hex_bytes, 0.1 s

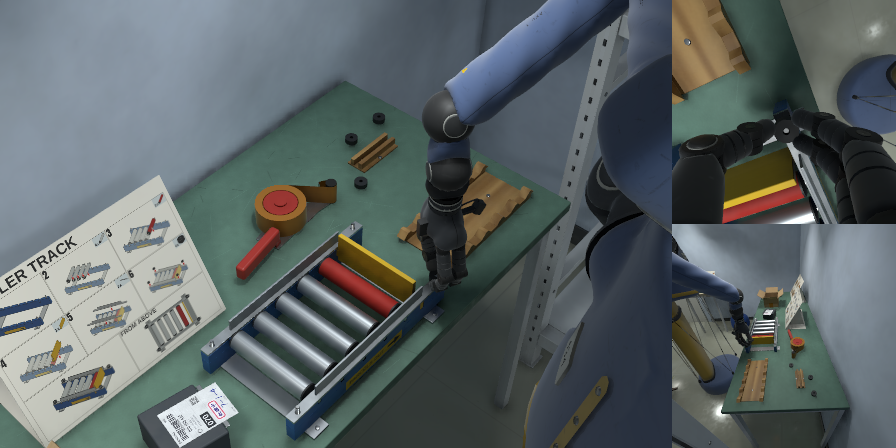R 202 1369 1201, 1 100 0, 38 0 -93, 18, tips 0 -21 176, 15 18 178, -15 21 178. Base. Camera 1460, 0 72 70, 100 -1 0

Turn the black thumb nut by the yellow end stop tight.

800800800800800800DB58007EB803800813804800814801800800800
